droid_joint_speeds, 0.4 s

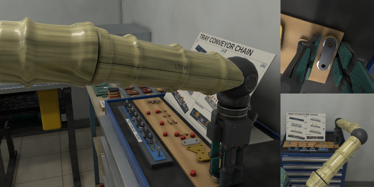R joints 130 40 37 79 -55 -75 13, 855 -408 990, 0 0 -100, 12 -99 0, 34. Torso joints 535. Camera 568 -935 1400, 15 92 -35, 99 -17 -1

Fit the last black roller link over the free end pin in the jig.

[0.00, 0.00, 0.00, 0.00, 0.00, 0.00, 0.00, 1.00, 0.000]
